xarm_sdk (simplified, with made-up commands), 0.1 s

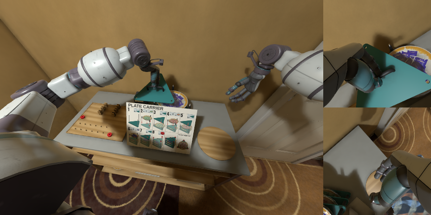R 748 -171 291, -34 62 -70, 30 -63 -71, 44, tips 22 26 153, 30 90 154, 6 90 154. L 645 288 309, -8 -8 -99, -98 -15 9, 6, tips 22 -46 153, 30 -72 155, 6 -73 154. Base. Head 22 46. Camera 118 31 709, 65 26 -72, 37 -93 0
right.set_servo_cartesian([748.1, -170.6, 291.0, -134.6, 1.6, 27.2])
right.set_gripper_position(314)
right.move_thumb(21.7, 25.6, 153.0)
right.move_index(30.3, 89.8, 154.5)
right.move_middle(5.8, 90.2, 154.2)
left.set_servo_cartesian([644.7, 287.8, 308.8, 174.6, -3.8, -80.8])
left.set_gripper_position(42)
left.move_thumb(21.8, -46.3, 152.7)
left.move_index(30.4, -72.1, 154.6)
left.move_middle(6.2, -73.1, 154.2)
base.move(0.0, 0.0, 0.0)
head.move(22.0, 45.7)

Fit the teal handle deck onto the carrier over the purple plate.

right.set_servo_cartesian([748.2, -171.0, 290.8, -134.5, 1.5, 27.2])
right.move_thumb(21.5, 25.7, 153.0)
right.move_index(30.3, 89.7, 154.5)
right.move_middle(5.9, 91.1, 154.2)
left.set_servo_cartesian([673.3, 242.0, 312.2, 166.2, -2.5, -77.8])
left.set_gripper_position(0)
left.move_thumb(24.6, -72.2, 142.1)
left.move_index(29.3, -52.3, 146.7)
left.move_middle(6.6, -63.1, 149.8)
base.move(0.1, 0.0, 0.0)
